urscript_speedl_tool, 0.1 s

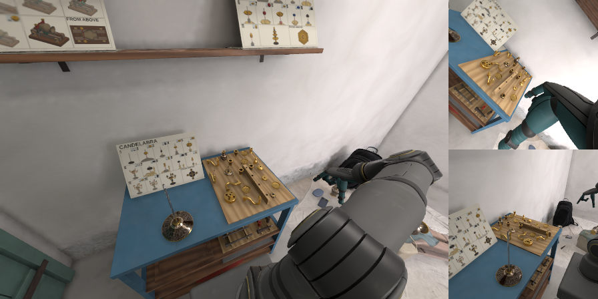R 349 407 331, 0 100 0, -36 0 93, 61, tips 13 -11 103, 13 89 104, 5 37 63. Base. Camera 708, 0 59 81, 100 0 0

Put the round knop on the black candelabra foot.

speedl(in_tool([0.000, 0.000, 0.000, 0.00, 0.00, 0.00]), a=5)
rq_move(63)
set_thumb([0.000, 0.000, 0.000])
set_index([0.000, 0.000, 0.000])
set_middle([0.000, 0.000, 0.000])
set_base([0.150, -0.214, 0.02])
